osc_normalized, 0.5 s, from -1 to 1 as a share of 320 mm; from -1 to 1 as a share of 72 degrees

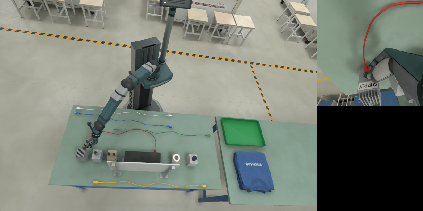R 390 -734 876, 18 -93 -32, 19 35 -92, 2, tips 16 35 124, 16 58 126, 6 45 62. Base. Camera 919 -593 2248, -39 35 -85, 48 87 14

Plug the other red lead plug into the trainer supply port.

[0.017, -0.013, 0.007, 0.003, -0.001, 0.000, 1.00, 0.000, 0.004, -0.003, 0.002, -0.005, -0.005, 0.000, 0.000, 0.000, 0.000, 0.000, 0.000]
